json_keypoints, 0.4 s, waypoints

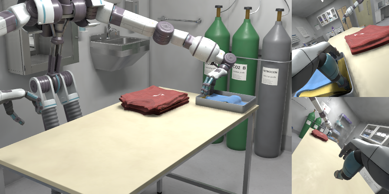R 576 -609 183, 17 46 -87, 30 81 50, 60, tips 21 18 153, 30 98 155, 6 98 155. L 702 546 54, -9 -34 -93, -18 93 -32, 112, tips 21 8 153, 30 -124 155, 6 -124 155. Base. Camera 2036 -1505 764, -64 71 -29, 74 67 0
{"right": {"points": [555.3, -664.4, 287.3, 564.3, -641.3, 163.3, 588.2, -576.2, 202.9], "thumb": [21.0, 17.7, 153.3], "index": [30.1, 97.8, 154.5], "middle": [5.7, 98.1, 154.6]}, "left": {"points": [713.3, 587.1, 165.8, 689.8, 607.1, 32.5, 714.1, 484.9, 74.8], "thumb": [21.4, 8.2, 153.4], "index": [29.8, -123.9, 154.9], "middle": [5.6, -123.8, 154.9]}, "base": [0.0, 0.0, 0.000]}

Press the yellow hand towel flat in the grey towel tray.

{"right": {"points": [555.3, -664.3, 287.3, 564.4, -640.6, 163.4, 588.1, -575.5, 203.4], "thumb": [21.2, 18.1, 153.3], "index": [30.0, 98.0, 154.5], "middle": [5.8, 97.5, 154.5]}, "left": {"points": [709.3, 587.5, 165.9, 686.3, 607.8, 32.1, 711.9, 484.5, 75.2], "thumb": [22.1, 8.8, 153.3], "index": [29.7, -123.9, 154.9], "middle": [5.6, -124.0, 154.9]}, "base": [0.3, -0.3, 0.000]}
